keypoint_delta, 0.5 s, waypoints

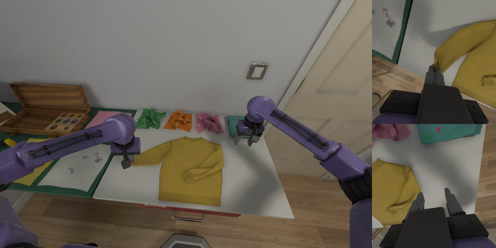R 268 524 392, 0 100 0, 100 0 -9, 53. L -233 518 302, -14 99 6, 98 13 14, 4. Base. Head 6 46. Camera 1455, 0 72 70, 100 0 0

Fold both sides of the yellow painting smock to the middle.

R500500500 L594473474489499507481492523 B500500500
